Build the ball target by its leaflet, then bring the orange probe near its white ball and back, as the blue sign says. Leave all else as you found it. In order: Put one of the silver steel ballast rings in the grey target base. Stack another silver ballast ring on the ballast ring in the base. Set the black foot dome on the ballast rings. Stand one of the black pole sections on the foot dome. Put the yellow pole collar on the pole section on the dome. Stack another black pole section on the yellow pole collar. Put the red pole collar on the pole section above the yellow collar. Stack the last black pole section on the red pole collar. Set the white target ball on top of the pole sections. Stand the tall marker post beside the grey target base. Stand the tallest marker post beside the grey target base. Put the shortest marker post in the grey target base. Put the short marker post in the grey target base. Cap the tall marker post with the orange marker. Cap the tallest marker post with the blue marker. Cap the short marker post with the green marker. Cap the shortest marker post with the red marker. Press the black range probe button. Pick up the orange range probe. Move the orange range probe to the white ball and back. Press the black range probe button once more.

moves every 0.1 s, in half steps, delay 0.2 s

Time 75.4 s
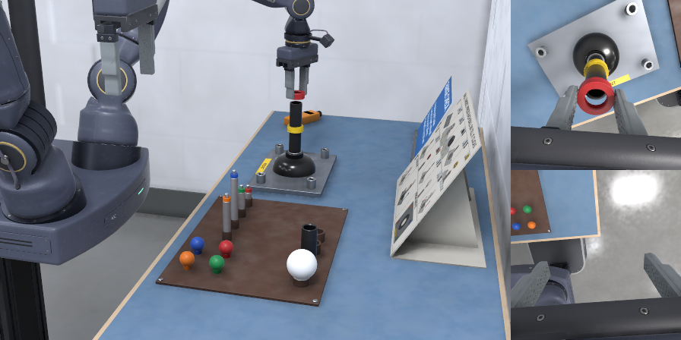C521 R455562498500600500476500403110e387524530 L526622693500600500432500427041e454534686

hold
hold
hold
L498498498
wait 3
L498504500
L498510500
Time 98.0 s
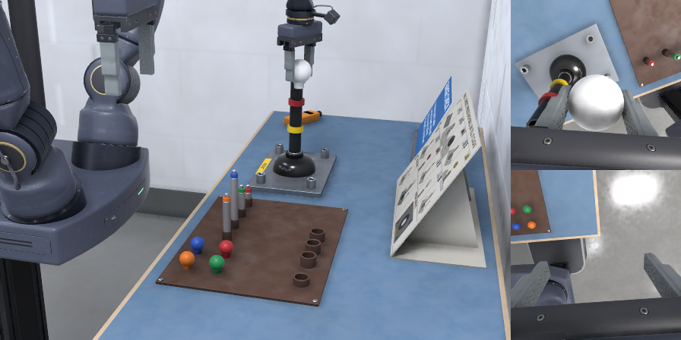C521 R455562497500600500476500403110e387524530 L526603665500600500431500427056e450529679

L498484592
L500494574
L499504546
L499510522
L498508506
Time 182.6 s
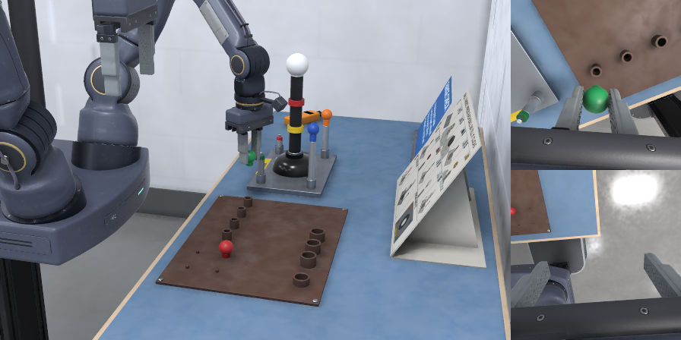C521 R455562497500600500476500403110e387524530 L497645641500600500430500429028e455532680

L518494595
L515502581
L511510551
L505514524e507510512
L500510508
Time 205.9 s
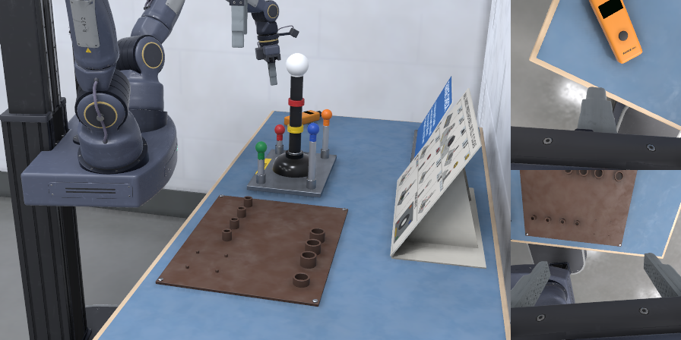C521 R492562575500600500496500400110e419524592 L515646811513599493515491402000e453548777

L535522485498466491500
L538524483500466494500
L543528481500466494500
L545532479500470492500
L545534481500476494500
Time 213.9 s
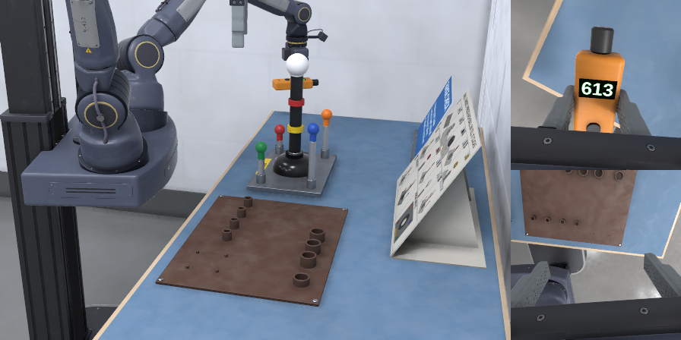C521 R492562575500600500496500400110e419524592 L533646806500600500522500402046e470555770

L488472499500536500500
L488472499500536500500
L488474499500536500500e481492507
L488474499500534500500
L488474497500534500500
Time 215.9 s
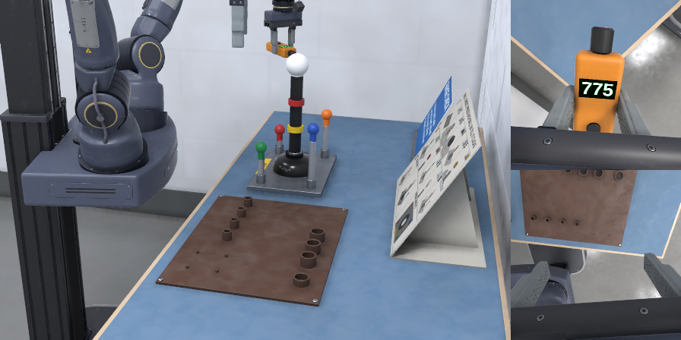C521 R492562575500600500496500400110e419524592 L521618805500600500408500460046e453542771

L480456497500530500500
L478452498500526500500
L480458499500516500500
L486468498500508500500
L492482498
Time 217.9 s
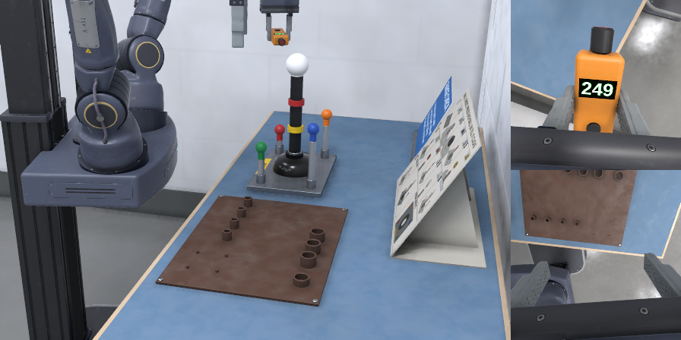C521 R492562575500600500496500400110e419524592 L518604778500600500401500490046e442532761

L507498413
L506498417
L507498421
L507498429
L503498443
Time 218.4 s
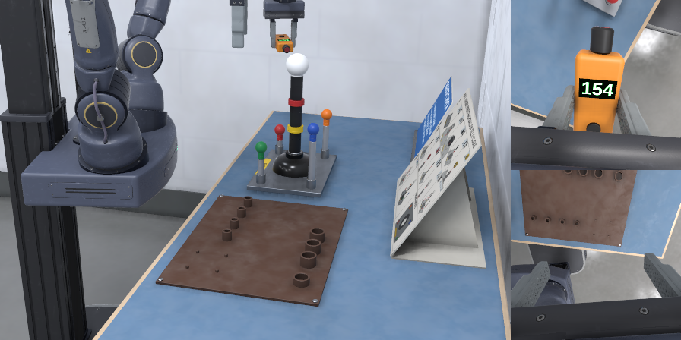C521 R492562574500600500496500400110e419524592 L520604755500600500401500490046e443530758

L502498455
L501498465
L502498469
L502496471
L501496473
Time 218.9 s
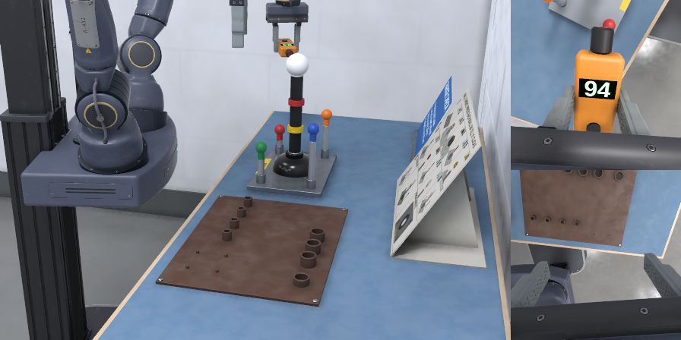C521 R492562574500600500496500400110e419524592 L521604742500600500401500490046e446530756

L501498475
L500500479
L499498487
hold
hold
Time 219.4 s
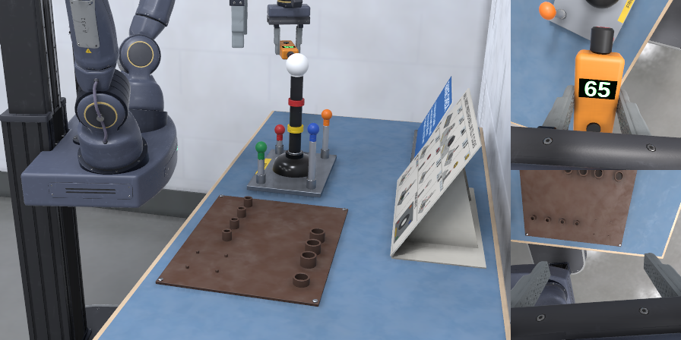C521 R492562574500600500496500400110e419524592 L522604735500600500401500490046e448530755

hold
L498498501
hold
L497498503
hold
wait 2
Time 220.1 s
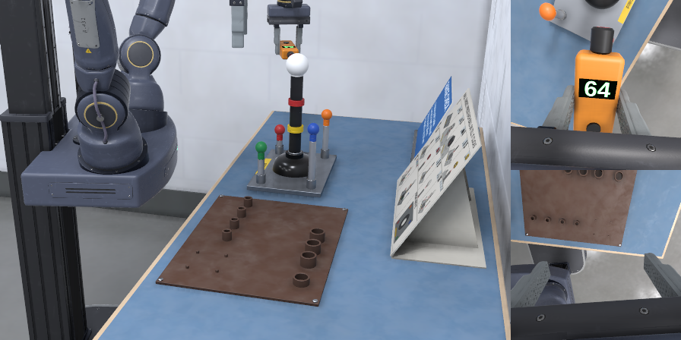C521 R492562574500600500496500400110e419524592 L522604735500600500401500490046e448530755

L496498513
L494498528
L492498550
L489498570
L488498582
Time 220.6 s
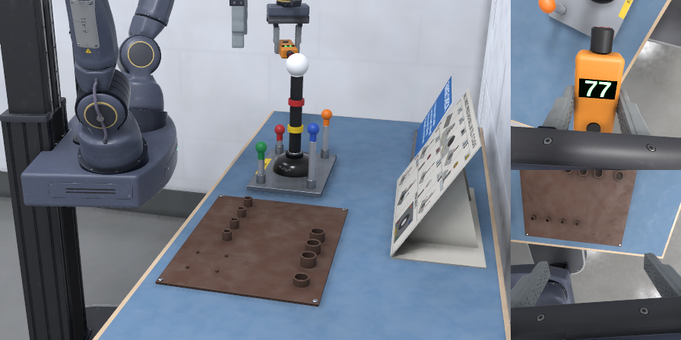C521 R492562574500600500496500400110e419524592 L522604739500600500401500490046e447530755

L489498584e485504517
L489498584
L488498588
L489498586
L489498586
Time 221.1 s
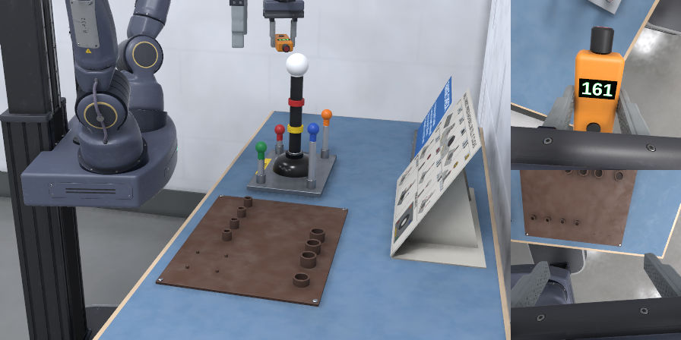C521 R492562574500600500496500400110e419524592 L520604759500600500401500490046e442530759

L489498586
L489498584
L489498578
L489498572
L490498558
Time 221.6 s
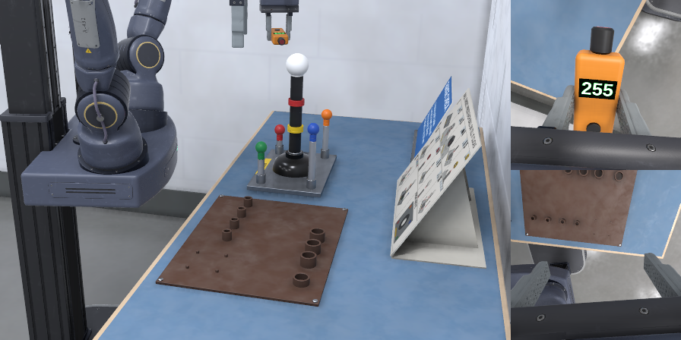C521 R492562575500600500496500400110e419524592 L517604782500600500401500490046e442532762

L494498544
L495498534
L494498529
L494498529
L494498528
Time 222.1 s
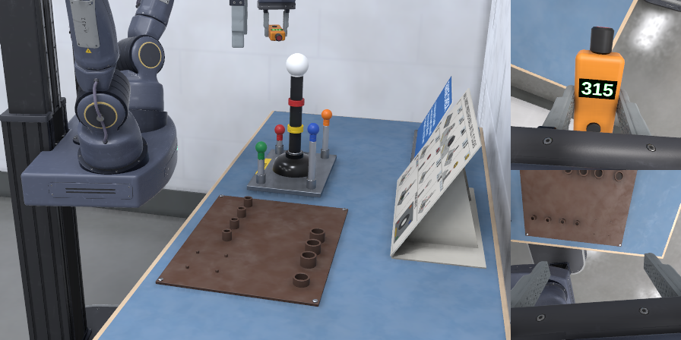C521 R492562575500600500496500400110e419524592 L516604798500600500401500490046e444535766

L496498524
L497498520
hold
L498496501
hold
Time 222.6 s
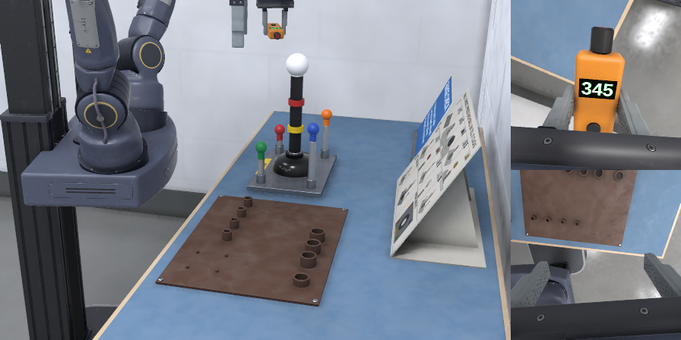C521 R492562575500600500496500400110e419524592 L515604805500600500401500490046e446537768

hold
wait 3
L499496498
hold
hold
hold
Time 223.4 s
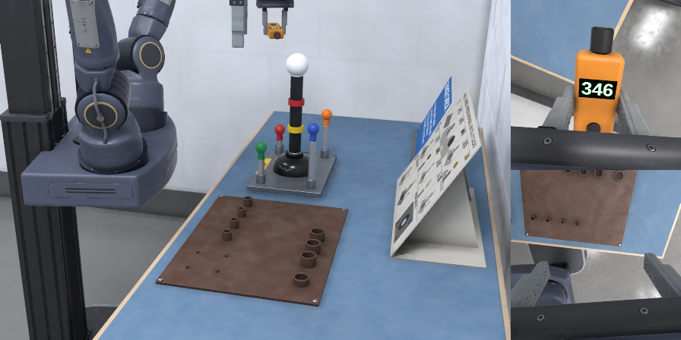C521 R492562575500600500496500400110e419524592 L515604804500600500401500490046e446537768

L502508499
L510522501500496500500
L518536501500488500500
L525544501500480500500
L523544500501472498500
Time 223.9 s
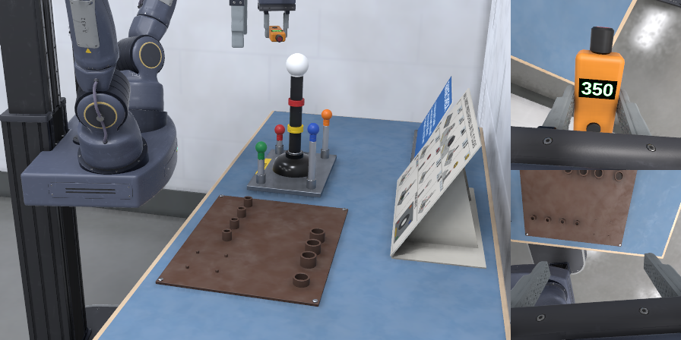C521 R492562575500600500496500400110e419524592 L517607805500600500401500487046e447538769

L520542501501466498500
L518536501500464500500
L518532501500464500500
L514530502500466500500
L512528501500464500500
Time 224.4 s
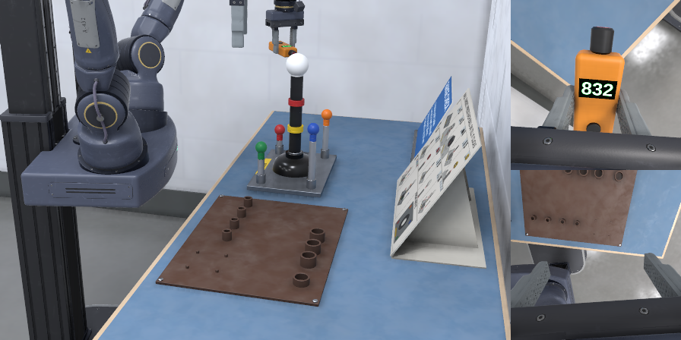C521 R492562575500600500496500400110e419524592 L523619805500600500409500459046e454543771

L513526499501466498500
L513524499501466498500
L510524501500464500500
L510524501500464500500
L508524500500466500500
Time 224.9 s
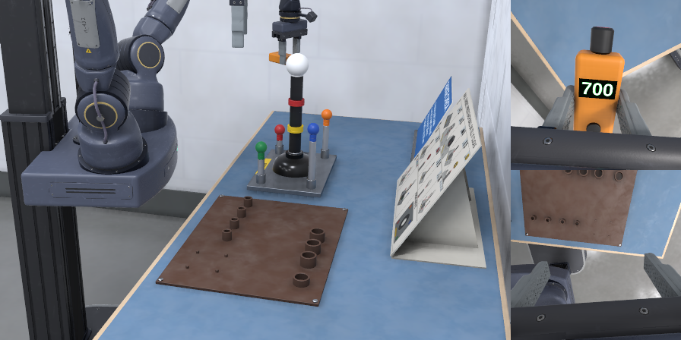C521 R492562575500600500496500400110e419524592 L527627805500600500427500431046e459547772

L508522500500466500500
L509522498500466500500
L508522500500466500500
L508522500501466498500
L508524500501464498500e511514505
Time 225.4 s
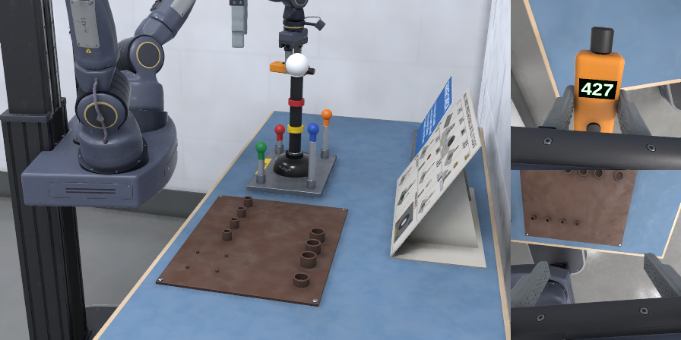C521 R492562575500600500496500400110e419524592 L530634805500600500451500413046e464550772

L506522500500466500500
L506522500500466500500
L508522500500466500500
L508524500500464500500
L506526500500464500500
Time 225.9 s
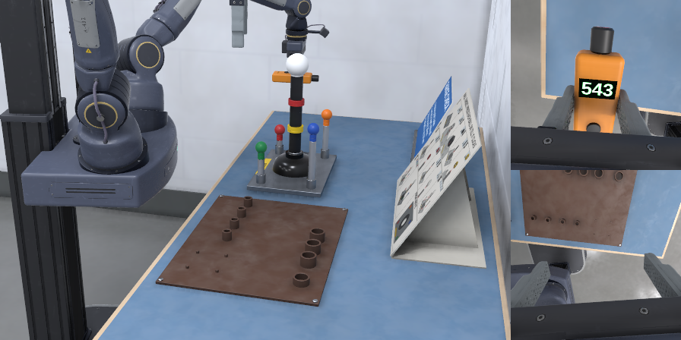C521 R492562575500600500496500400110e419524592 L533642806500600500485500401046e467554772

L508524500500464500500
L508524500500466500500
L509528498500466500500
L507528498500466500500
L508530500501464498500
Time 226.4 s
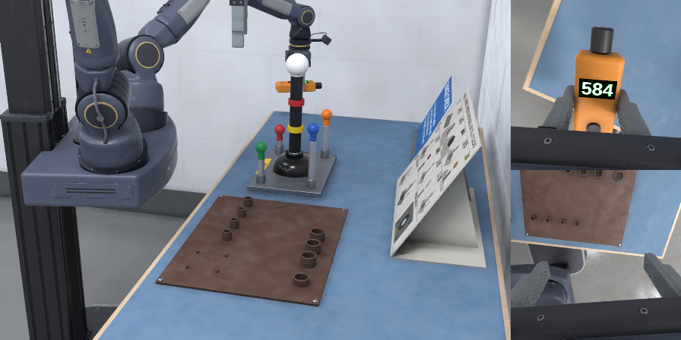C521 R492562575500600500496500400110e419524592 L535649806500600500519500402046e472558772

L508532500501464498500
L508536500500464500500
L510540501500466500500
L510546501500468500500
L508550500500472500500
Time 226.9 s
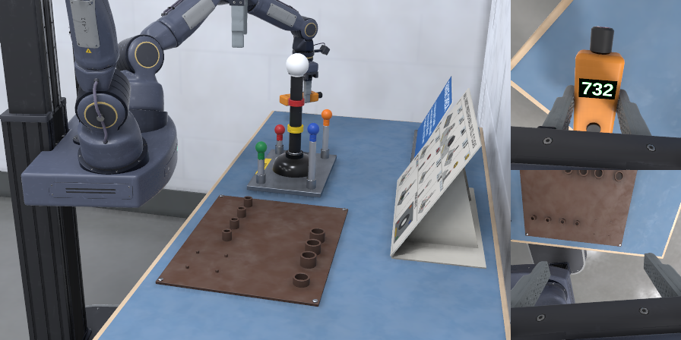C521 R492562575500600500496500400110e419524592 L538659806500600500550500414046e477564771

L506554500500478500500
L502544501500488500500
L499532498
L498518499
L498514499501500498530
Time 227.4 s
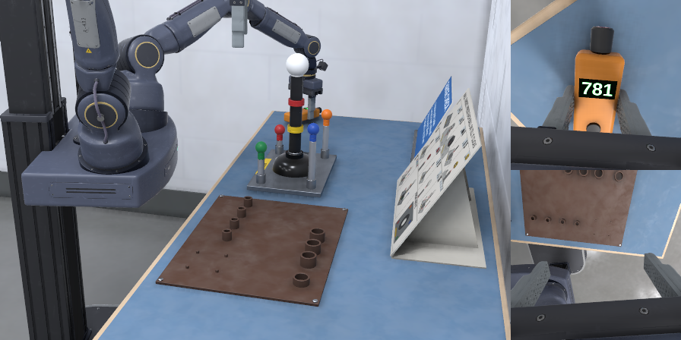C521 R492562575500600500496500400110e419524592 L540672806500600500566500425046e482573772

hold
L499500498500500500500
hold
hold
hold
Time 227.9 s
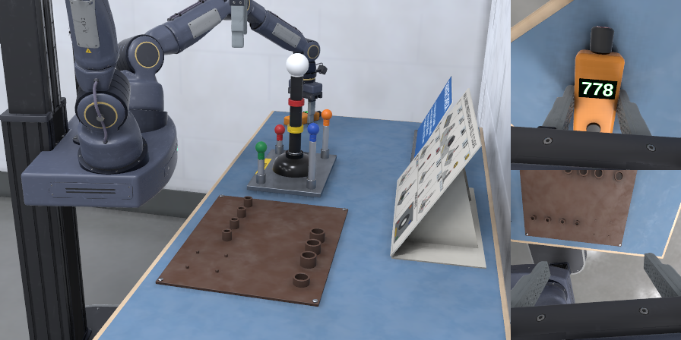C521 R492562575500600500496500400110e419524592 L540675806500600500566500425052e483575772

hold
hold
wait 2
L498488499
L498476499
L498464499
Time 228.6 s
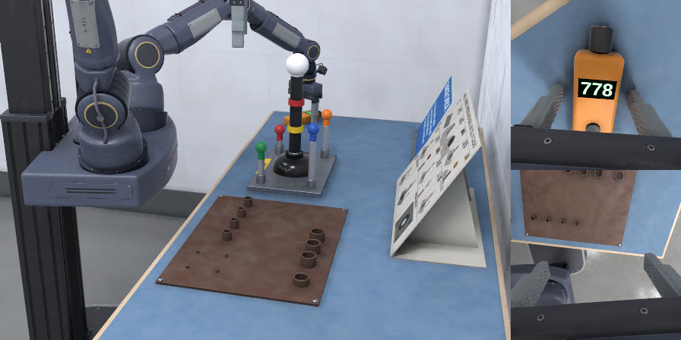C521 R492562575500600500496500400110e419524592 L540675806500600500566500425076e483575772

L497460497501500498460
L495464495500500492460
L497472495500500485460
L498478493501502480500
L496480491501502475460
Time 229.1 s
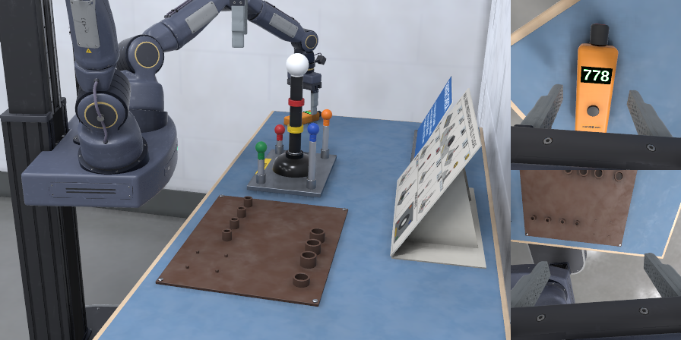C521 R492562575500600500496500400110e419524592 L540666806505600500566497425068e480568771

L493482488501502475460
L491486487500502477465
L489490487500500485500
L487494488500500492500
hold
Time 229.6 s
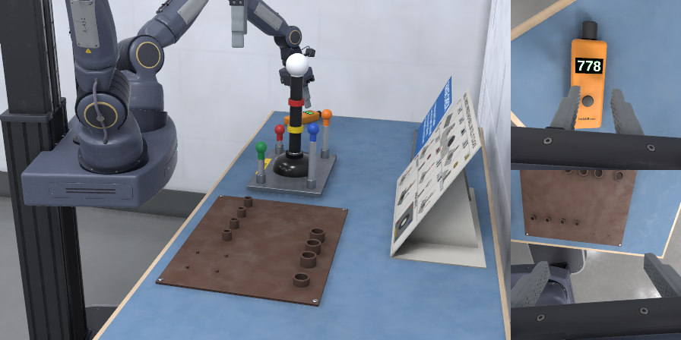C521 R492562575500600500496500400110e419524592 L539662803525597500563484424029e470558773

hold
hold
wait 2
L499498498
hold
hold
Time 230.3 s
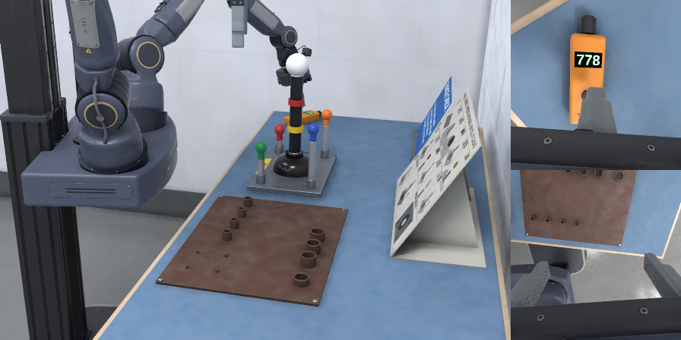C521 R492562575500600500496500400110e419524592 L538662802527596501563483424000e468556774

hold
L498508501
L496518501
L496520501
L498516499
L500512500
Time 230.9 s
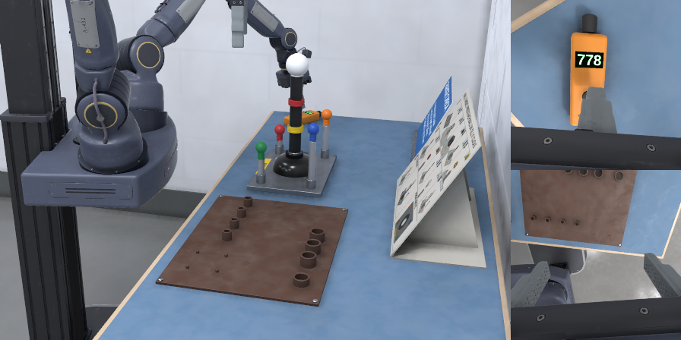C521 R492562575500600500496500400110e419524592 L537664802527596501563483424000e468557774

L498506499
L498504499
L498504499
L498506499
hold
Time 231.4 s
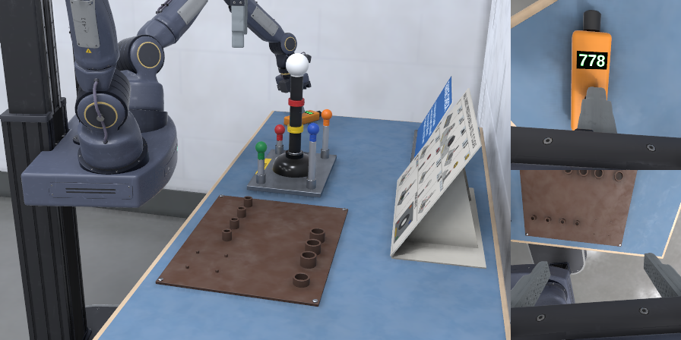C521 R492562575500600500496500400110e419524592 L537667802527596500563483424000e469559775

L498504499
L498502499
L499492498
L499482498500500500540
L495470496499500502540
L493460496500500506540
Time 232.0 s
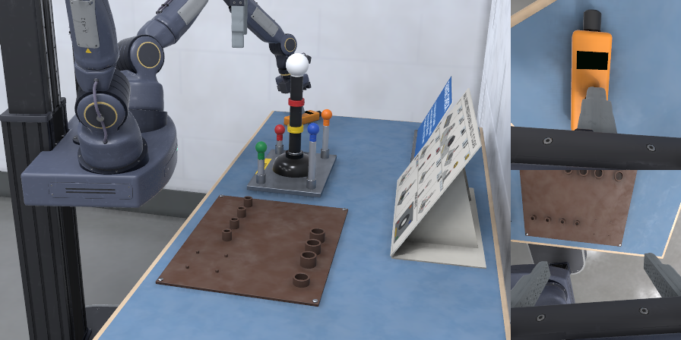C521 R492562575500600500496500400110e419524592 L537668802527596501563483424000e469559775

L489456495500498515540
L485456494499498520540
L482448491499498525540
L477442487499498527540
L477438485498498522540
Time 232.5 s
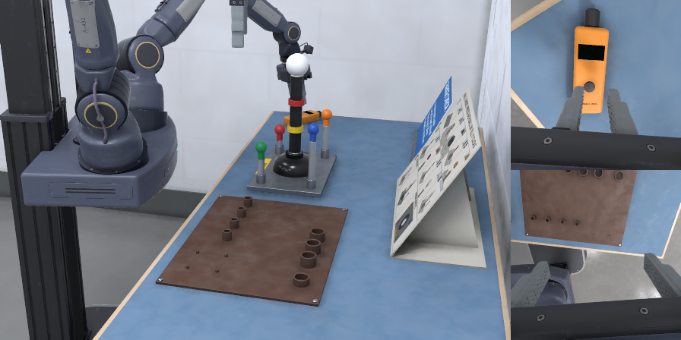C521 R492562575500600500496500400110e419524592 L535658801518598500565489425035e469554771

L479436486500500516527
L484450489
L489468493
L493484496499500502500
hold
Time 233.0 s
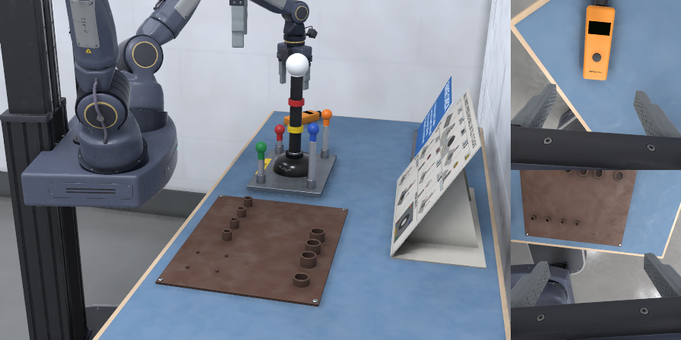C521 R492562575500600500496500400110e419524592 L530643798501600500566499425091e468548765

hold
hold
hold
hold
hold
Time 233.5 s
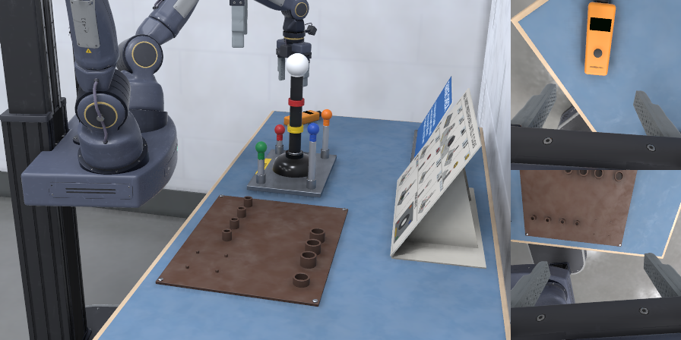C521 R492562575500600500496500400110e419524592 L530641797500600500566500425091e468547764

hold
hold
hold
hold
hold
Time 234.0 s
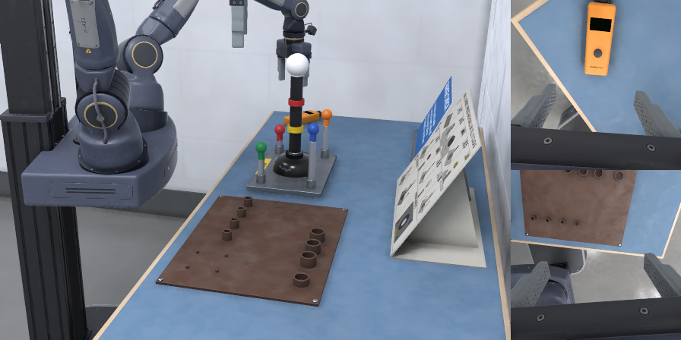C521 R492562575500600500496500400110e419524592 L530641797500600500566500425091e468547764

done
